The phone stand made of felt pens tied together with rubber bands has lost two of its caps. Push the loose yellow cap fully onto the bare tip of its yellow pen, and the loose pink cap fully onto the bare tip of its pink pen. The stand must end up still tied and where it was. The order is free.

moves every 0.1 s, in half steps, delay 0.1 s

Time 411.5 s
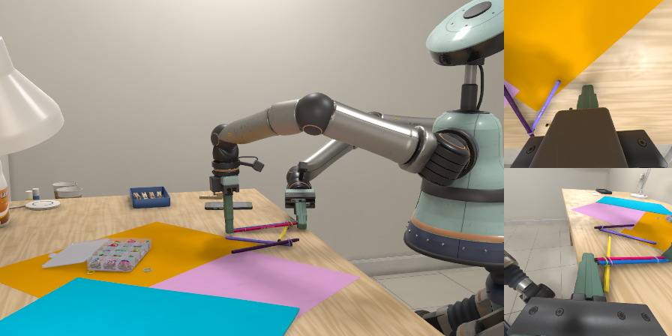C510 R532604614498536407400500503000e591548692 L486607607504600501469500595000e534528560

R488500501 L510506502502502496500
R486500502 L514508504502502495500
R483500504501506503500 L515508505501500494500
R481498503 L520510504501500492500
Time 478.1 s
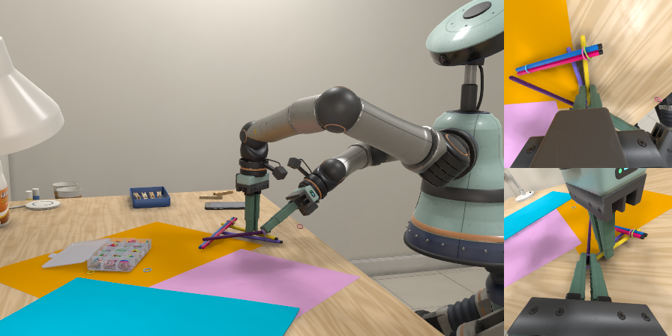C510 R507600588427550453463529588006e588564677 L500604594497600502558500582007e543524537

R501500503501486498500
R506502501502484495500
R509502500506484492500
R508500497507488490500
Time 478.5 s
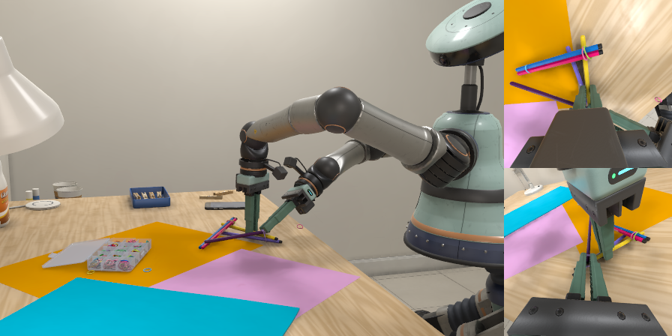C510 R507600589434552446454529584006e588560679 L500604594497600502558500582007e543524537

R510500493508492491500
R509502495508496492500
R505502498505500493510
R501500498502500496508
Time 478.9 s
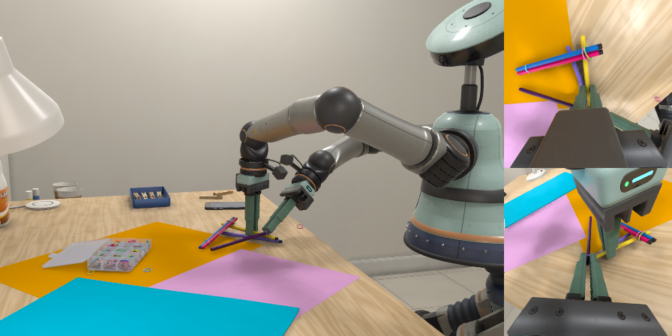C510 R509600589441559446451527583006e588556677 L500604594497600502558500582007e543524537

hold
hold
hold
hold
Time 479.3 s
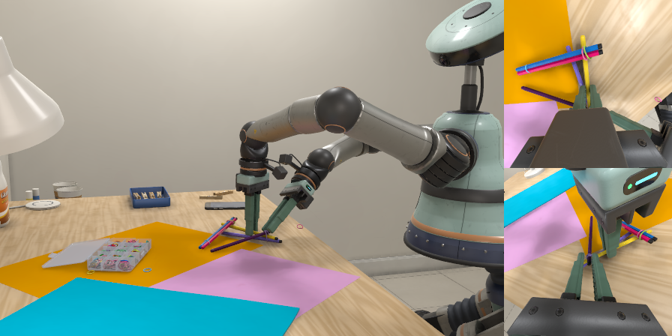C510 R509600588442561446452527583014e588555676 L500604594497600502558500582007e543524537

R502500501
R505494504
R509488508
R514482513
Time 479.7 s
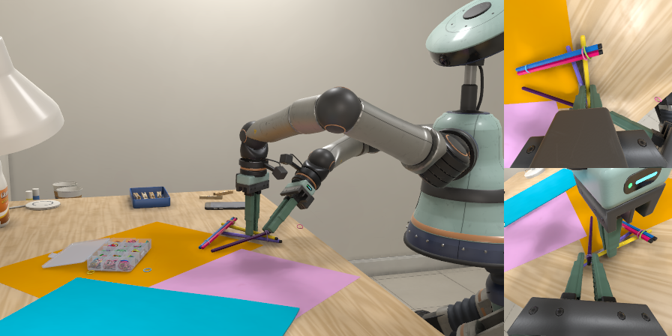C510 R509600589442561446452527583014e588555677 L500604594497600502558500582007e543524537

R517480516
R518478519e504478526
R520478520e507476529
R517484516
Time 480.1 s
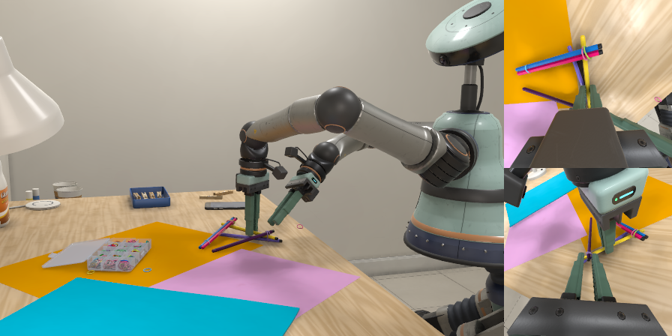C510 R513595592441561446452527583014e588551682 L500604594497600502558500582007e543524537

R513490510
R507492505
hold
hold
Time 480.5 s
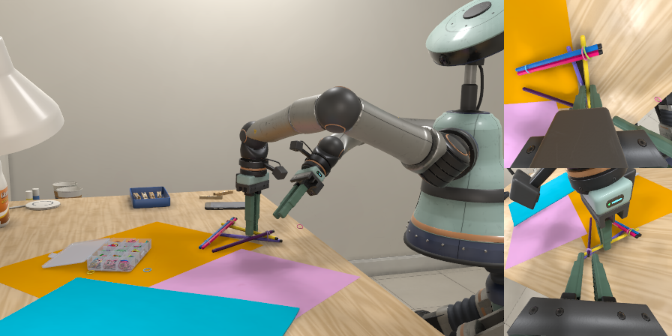C510 R516593595441561446452527583014e589549686 L500604594497600502558500582007e543524537

hold
hold
hold
hold
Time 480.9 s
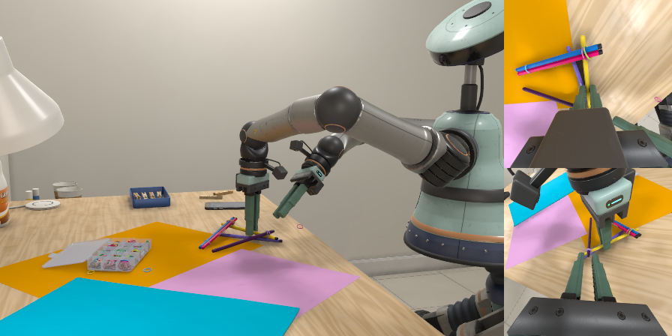C510 R515593595442561446452527583014e589549686 L500604594497600502558500582007e543524537

hold
hold
hold
hold
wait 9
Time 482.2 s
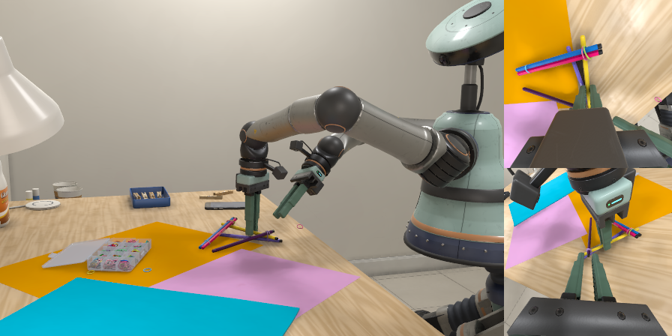C510 R515593595442561446452527583014e589549686 L500604594497600502558500582007e543524537

hold
hold
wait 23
R498500514501498503486
R494502533501496507500
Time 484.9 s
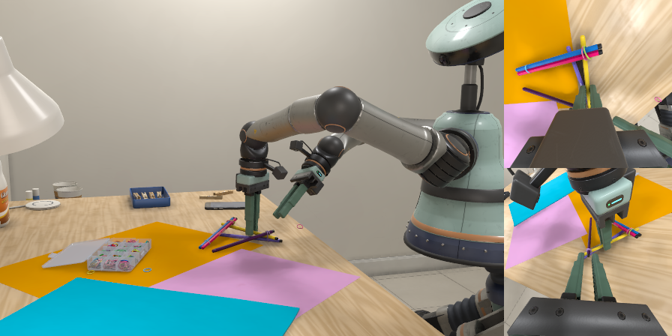C510 R515593595442561446451527583014e589549686 L500604594497600502558500582007e543524537

R484502546502496510500
R474504550502496510500
R464504547503496508500
R458504545503494508500
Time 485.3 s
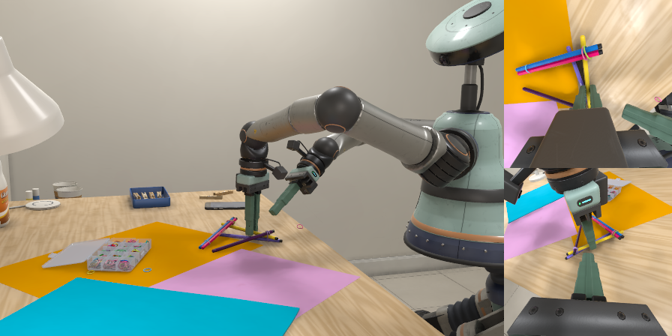C510 R511593605439558445447522582000e591550693 L500604594497600502558500582007e543524537

R455504542502494510500
R453506538502496510500
R449508532502496510500
R445508526502494510500
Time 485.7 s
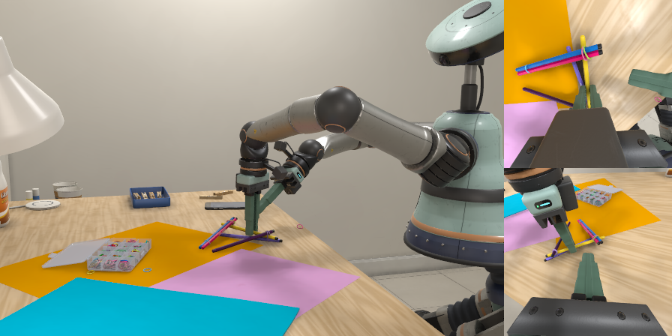C510 R501594613438555444443517580000e592554694 L500604594497600502558500582007e543524537

R443510521503494512500
R444512513504494515500
R444514499505492518500
R447514487505490518500
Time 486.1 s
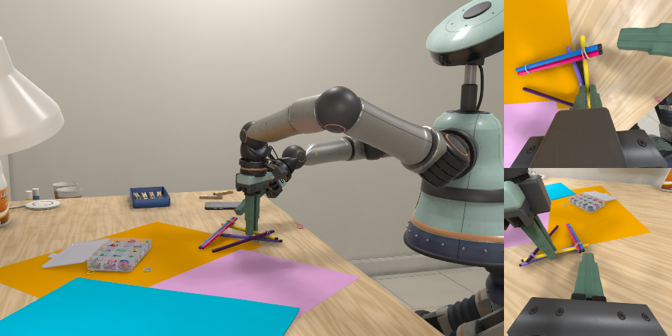C510 R489597617436550442438510578000e590562688 L500604594497600502558500582007e543524537

R462512481504492515500
R478508480503496512500
R494504484503498508500
R505502489
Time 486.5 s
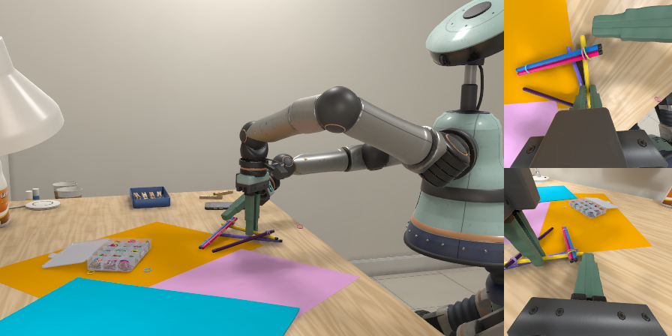C510 R482599613434546440433501574000e589568674 L500604594497600502558500582007e543524537

R510500491
R512498492
R512500492
R512500492
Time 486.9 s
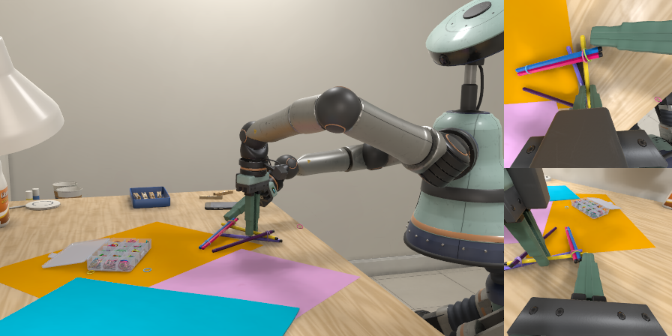C510 R485599611434546440433500574000e589568676 L500604594497600502558500582007e543524537

R511500494
R510500493
R507500494
R503500497
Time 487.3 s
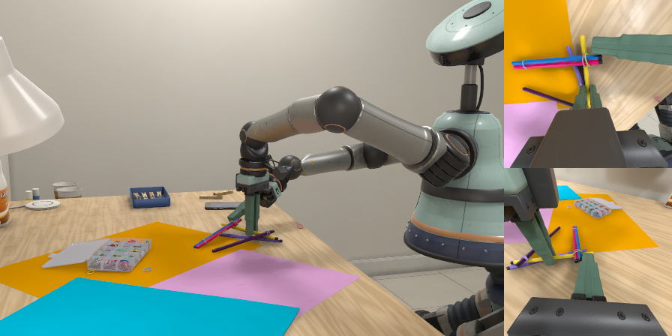C510 R487599610434546440433501574000e589567679 L500604594497600502558500582007e543524537

R500500504
R501498512
R510492522
R517486525
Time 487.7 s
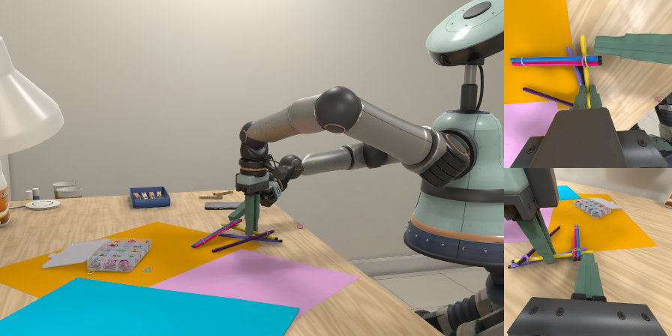C510 R487599611434546440433501574000e589567680 L500604594497600502558500582007e543524537

R513490519
hold
hold
hold
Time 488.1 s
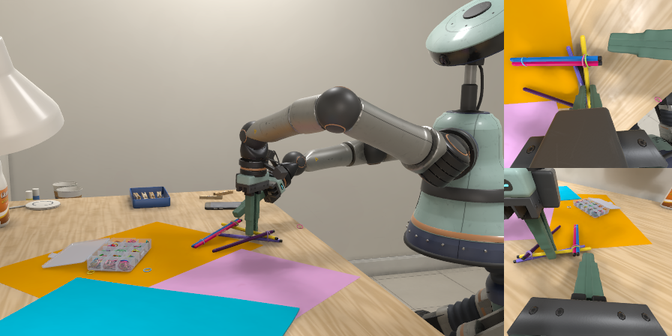C510 R490597614434546440433501574000e590566687 L500604594497600502558500582007e543524537

hold
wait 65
R519492517
R536488533
R543486541
